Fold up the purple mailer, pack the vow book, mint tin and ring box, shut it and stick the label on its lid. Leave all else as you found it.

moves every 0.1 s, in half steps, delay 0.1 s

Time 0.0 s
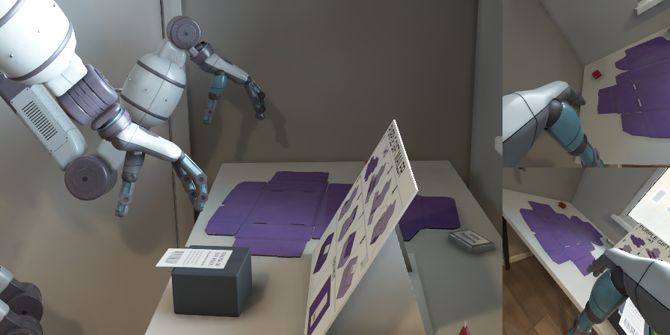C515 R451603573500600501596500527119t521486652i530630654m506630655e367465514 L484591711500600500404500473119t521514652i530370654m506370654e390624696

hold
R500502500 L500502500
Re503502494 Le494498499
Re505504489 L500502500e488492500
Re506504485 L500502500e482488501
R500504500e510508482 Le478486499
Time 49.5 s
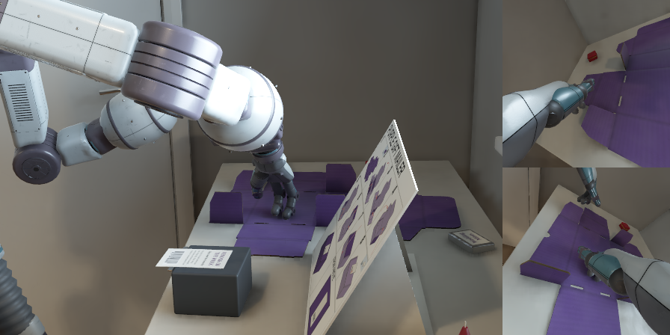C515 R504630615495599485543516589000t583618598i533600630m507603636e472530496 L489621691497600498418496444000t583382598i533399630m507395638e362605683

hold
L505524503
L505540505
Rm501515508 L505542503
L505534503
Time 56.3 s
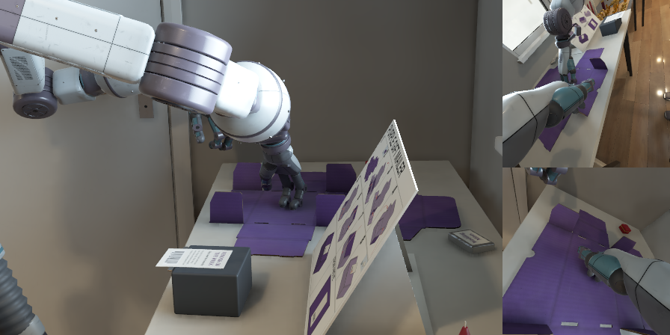C515 R509630631492598484548518586000t583618598i533600630m506602633e475532513 L466604689491599513437484576000t583382598i533400629m507395637e352572725

R490548489486498512500m502504507
hold
Rm502505508
Rm502505509
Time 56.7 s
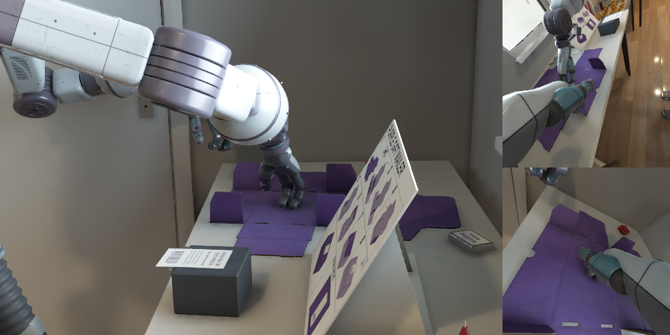C515 R508631631494599485548516586000t583618598i533600630m506602632e475533512 L465604689490599513437484576000t583382598i533400629m507395637e352572725

Rm503506510
Rm503506511 L508498503
Rm503507511
Rm503509511
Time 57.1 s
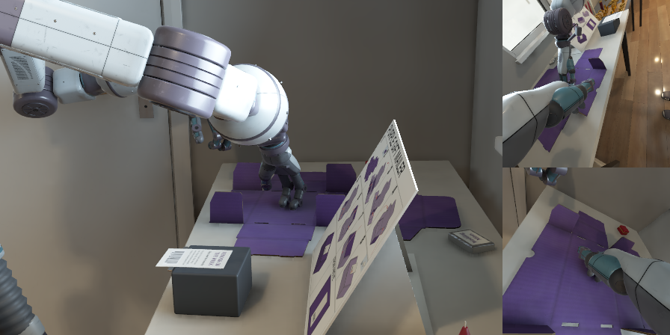C515 R509630631494599486548515586000t583618598i533600630m506601634e475533512 L466604689490599513437484576000t583382598i533400629m507395637e352572725

hold
Rm503510511
hold
Rm503510510 Le502516488
Le505538467
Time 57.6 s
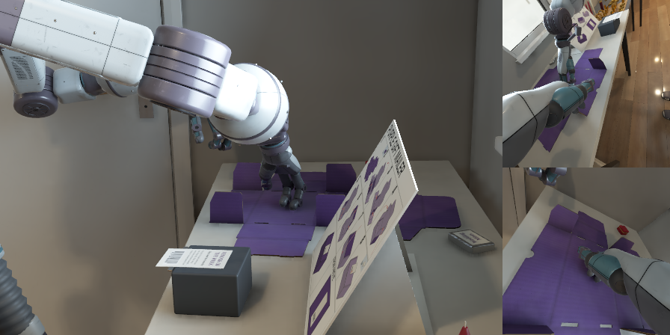C515 R509630631494599486548516586000t583618598i533600630m507601635e475533512 L466604689490599513437484576000t583382598i533400629m507395637e352572725

Rm503511510 Le509554452
Le513554450
Rm502512510 Le517552449
L506500501e519550447
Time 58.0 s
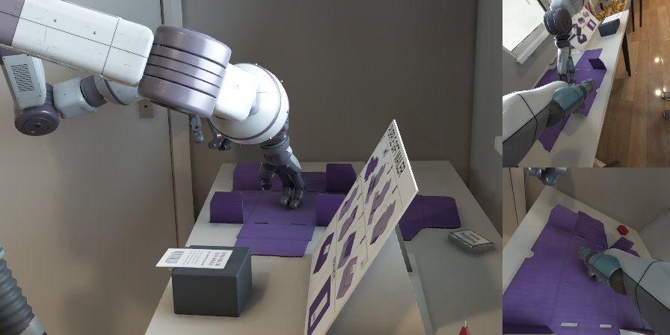C515 R509630631494599485549516586000t583618598i533600630m507602635e475533512 L466604689490599513437484576000t583382598i533400629m507395637e354582716

Rm502512509 Le518540455
Rm502513509
hold
hold
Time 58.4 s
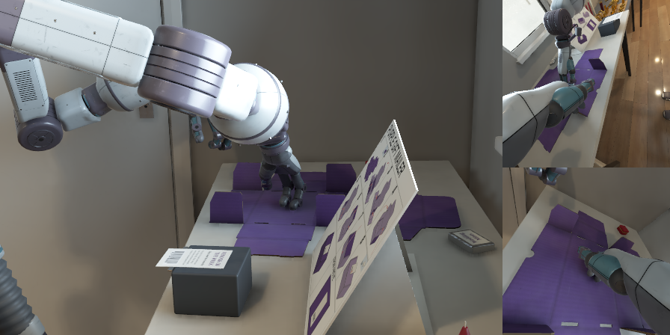C515 R509630631494599485548516586000t583618598i533600630m507602635e475533512 L466604689490599513437484576000t583382598i533400629m507395637e357590708

L509504505498510500500
Rm502513509 L511506509498520500500
L514508514500534500500
L516510516500544500500e526458553
